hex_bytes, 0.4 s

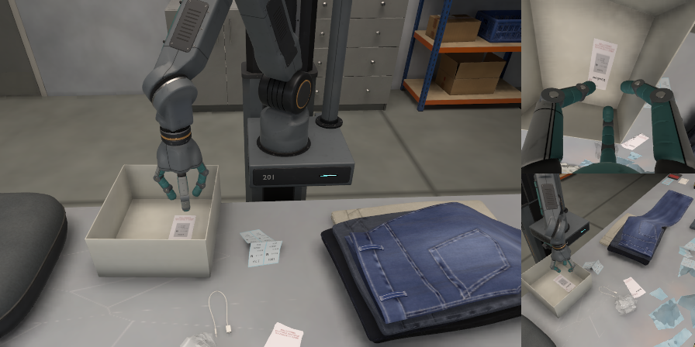R -170 546 674, -1 100 -1, 96 1 -28, 43, tips 0 -29 147, 26 15 146, -26 15 146. Camera 664, 0 58 81, 100 0 0

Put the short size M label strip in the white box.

867BE56ED80F806BB4B0B800800800800800800800800800
